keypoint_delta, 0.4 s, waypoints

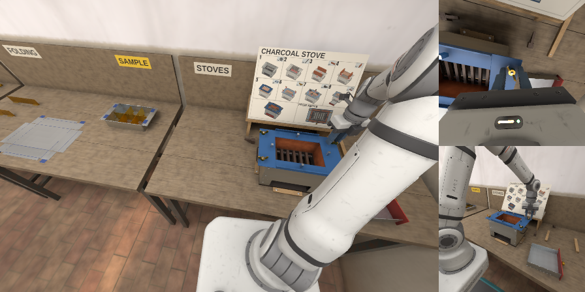R 452 500 423, 0 100 0, 99 0 12, 26. Base. Camera 674, 0 78 62, 100 0 0

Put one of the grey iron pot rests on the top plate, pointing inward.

R503480500490500499510500501 B500500500
